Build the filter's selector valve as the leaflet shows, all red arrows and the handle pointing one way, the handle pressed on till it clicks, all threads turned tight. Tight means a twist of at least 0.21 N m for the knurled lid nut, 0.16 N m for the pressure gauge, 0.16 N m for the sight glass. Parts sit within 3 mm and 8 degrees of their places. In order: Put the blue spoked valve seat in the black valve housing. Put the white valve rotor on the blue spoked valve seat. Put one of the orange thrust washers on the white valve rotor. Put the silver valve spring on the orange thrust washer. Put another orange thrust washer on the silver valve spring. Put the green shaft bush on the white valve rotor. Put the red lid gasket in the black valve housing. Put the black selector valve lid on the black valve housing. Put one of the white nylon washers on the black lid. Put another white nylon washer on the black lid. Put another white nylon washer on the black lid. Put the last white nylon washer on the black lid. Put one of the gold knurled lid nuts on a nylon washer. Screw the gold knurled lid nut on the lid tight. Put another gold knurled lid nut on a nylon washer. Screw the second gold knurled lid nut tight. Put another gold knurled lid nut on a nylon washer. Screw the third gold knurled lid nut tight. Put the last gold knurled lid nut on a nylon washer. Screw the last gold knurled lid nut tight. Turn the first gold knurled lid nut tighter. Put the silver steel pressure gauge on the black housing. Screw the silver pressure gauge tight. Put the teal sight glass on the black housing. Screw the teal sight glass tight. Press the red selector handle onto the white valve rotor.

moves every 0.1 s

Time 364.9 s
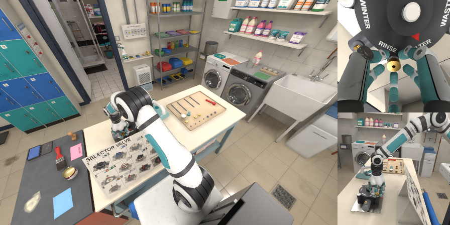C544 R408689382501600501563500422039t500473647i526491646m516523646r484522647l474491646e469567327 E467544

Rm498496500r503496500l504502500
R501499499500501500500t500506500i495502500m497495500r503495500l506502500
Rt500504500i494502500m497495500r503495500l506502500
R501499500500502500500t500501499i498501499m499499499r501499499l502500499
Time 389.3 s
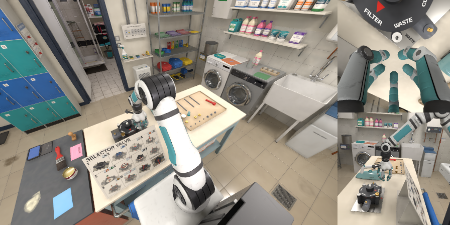C545 R444679396499600501592501538038t500473647i525492647m516522647r484522646l474492647e489554328 E467544

R520499507500481500500
R521499507500481500500
R521499507500481500500
R521500507501481499500
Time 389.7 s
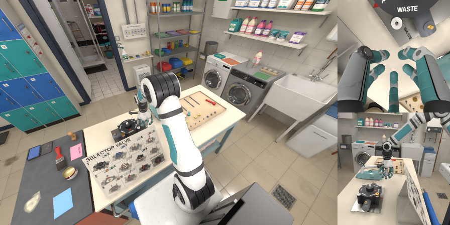C545 R452679399499600500580501560038t500473647i525492647m516522647r484522646l474492647e493554329 E467544

R520500507501481499500
R520499506500481500500
R521499506500481500500
R521500507500481500500
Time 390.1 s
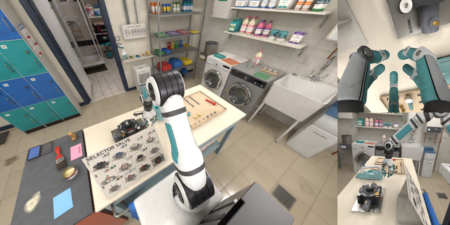C545 R461680403499600501557500582038t500473647i525491647m516522647r484522646l474492647e496553330 E467544

R521500507500481500500
R521500507500481500500
R520500506500480500500
R520500506500480500500
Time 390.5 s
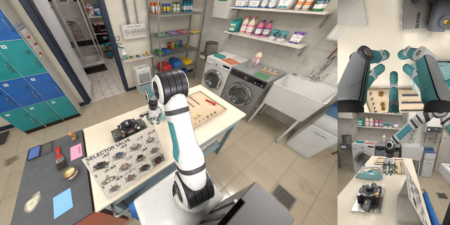C545 R469680406498600500530500595038t500473647i525491647m516522647r484522646l474492647e499553332 E467544

R521500507500481499500
R520500507500481499500
R519501506500483500500
R512500503500489500500
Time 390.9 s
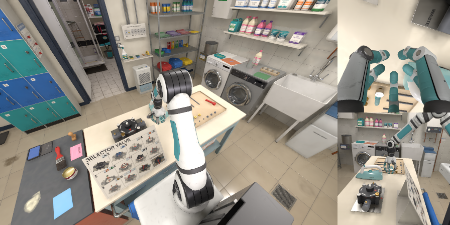C545 R477681409499600500505500600038t500473647i525491647m516522647r484522646l474492647e503553334 E467544

hold
hold
hold
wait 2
R500500499
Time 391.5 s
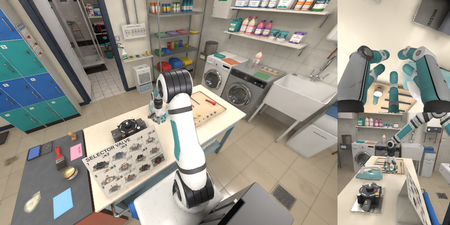C545 R478680409499600500503500600038t500473647i525491647m516522647r484522646l474492647e503553334 E467544

hold
hold
hold
R509499502500492500500
